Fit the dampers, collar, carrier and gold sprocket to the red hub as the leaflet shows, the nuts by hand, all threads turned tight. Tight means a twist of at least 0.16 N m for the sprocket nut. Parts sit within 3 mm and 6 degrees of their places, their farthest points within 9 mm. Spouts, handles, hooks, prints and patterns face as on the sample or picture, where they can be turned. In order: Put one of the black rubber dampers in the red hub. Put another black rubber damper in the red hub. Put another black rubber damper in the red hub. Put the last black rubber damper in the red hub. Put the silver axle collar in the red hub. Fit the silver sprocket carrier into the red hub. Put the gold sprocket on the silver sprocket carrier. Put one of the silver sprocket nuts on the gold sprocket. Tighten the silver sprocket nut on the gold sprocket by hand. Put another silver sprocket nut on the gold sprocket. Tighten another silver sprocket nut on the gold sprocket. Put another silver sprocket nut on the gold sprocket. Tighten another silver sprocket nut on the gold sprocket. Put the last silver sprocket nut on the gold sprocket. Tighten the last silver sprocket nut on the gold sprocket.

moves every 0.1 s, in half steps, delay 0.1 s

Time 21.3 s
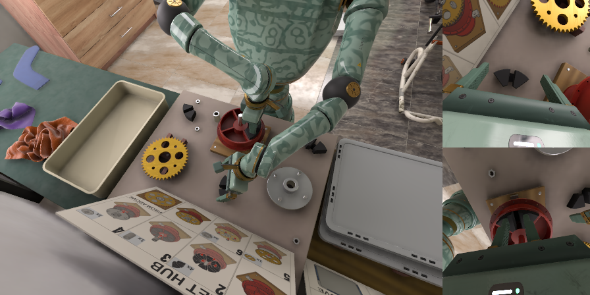C560 R512660358500600500457500410030e458586403 L483672314446584506511500599110e569620355

R500528502
hold
hold
R500510502
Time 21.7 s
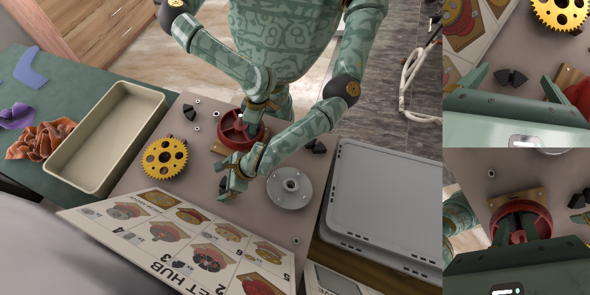C560 R512660358500600500457500410030e459586403 L484672314446584506511500599110e569620355

R500492502500500502500
R498470502500506500500
R495450505498516500540
R474440519498536498540
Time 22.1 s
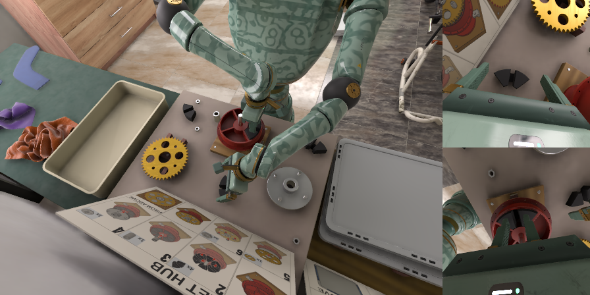C560 R511655359500600500452500412036e458582403 L483673313446584506511500599110e569620355

R446442534497554495540
R419468549497568495540e406494551
R403496558497578495535 L500502500
R403512560496580497500 L503516496500498500500
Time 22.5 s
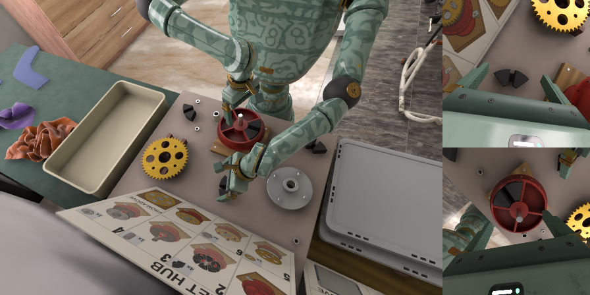C560 R496648368502600496417500444110e439580414 L483673313446584506511500599110e569620355

R405512559494582497500 L505530493
R407514559494582499500 L505534495
R405514559496582499500 L502530498
R403514558496584501500 L500528500498498500500
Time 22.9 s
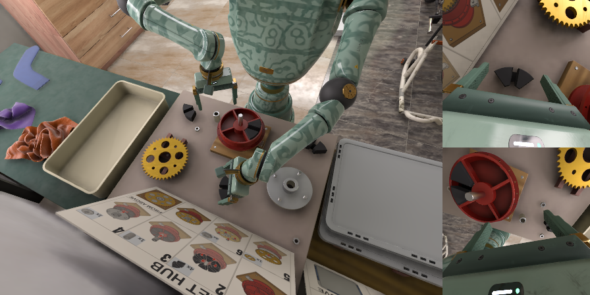C560 R476651381500600491400500502110e422584431 L484679312446584506510499600110e567622357

R403514558496584501500 L500524500498498500460
R403516560495582503500 L502512500500500500460
R403522560495580503500 L502502500500500500460
R412542554497576504500 L502502500500500500490
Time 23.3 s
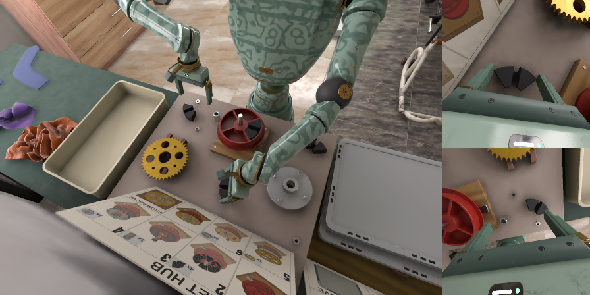C560 R455654393492599489419500559110e411588452 L484682312446584505509500600087e566623358

R430562545497570504500 L500502500500500500490
R456572528499556506500 L500502500500500500490
R479568512499540504500 L500502500500500500490
R493552503500524502500
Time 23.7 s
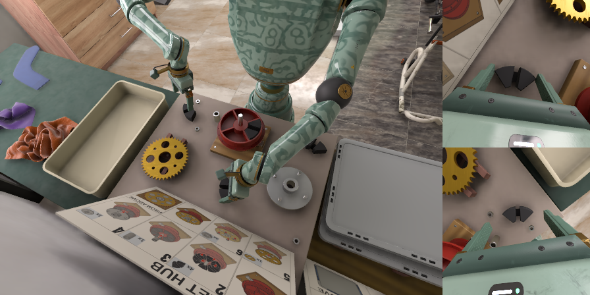C560 R445670400486599493453500588110e410596459 L484682312446584505509500600086e566623358

R500532502500512502500
R500514502
R500504500
R500500500500500500500
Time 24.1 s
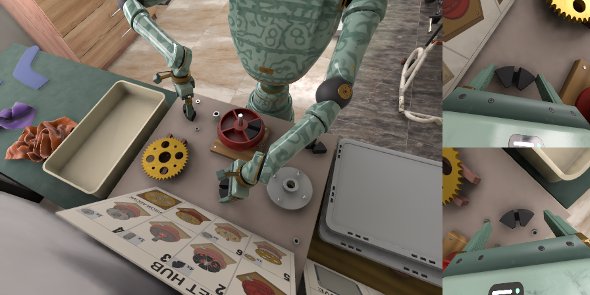C560 R444673400485599493456500590110e410598458 L484682312446584505509500600086e566623358

hold
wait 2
L502478500
L502450500
L500416500
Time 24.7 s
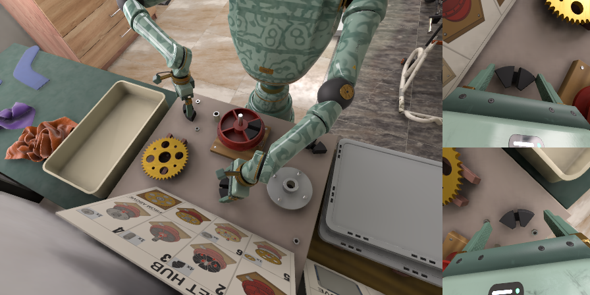C560 R444673400485599493456500590110e410598458 L484678312446584505509500600086e568622356

L502394502
L502376502
L501374506
L502374523
